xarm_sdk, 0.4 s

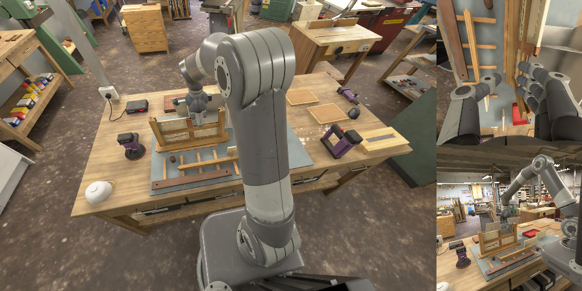R 622 123 261, 11 0 -99, 99 1 11, 31, tips 0 -28 176, 30 26 178, 0 26 178, -30 26 178. Base. Head -11 53. Camera 13 143 846, 59 -11 -80, -19 -98 0
arm.set_servo_cartesian([622.4, 123.0, 261.0, 173.8, 0.2, 90.8])
arm.set_gripper_position(171)
arm.move_thumb(0.0, -28.3, 175.8)
arm.move_index(30.3, 25.9, 178.4)
arm.move_middle(0.0, 25.7, 178.1)
arm.move_ring(-30.3, 26.0, 178.4)
base.move(0.0, 0.0, 0.0)
head.move(-10.9, 53.3)

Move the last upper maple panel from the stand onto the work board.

arm.set_servo_cartesian([661.6, 217.4, 259.2, 173.5, 0.0, 90.9])
arm.move_thumb(0.0, -28.7, 175.7)
arm.move_index(30.3, 26.7, 178.4)
arm.move_middle(0.0, 25.8, 178.0)
arm.move_ring(-30.3, 26.8, 178.4)
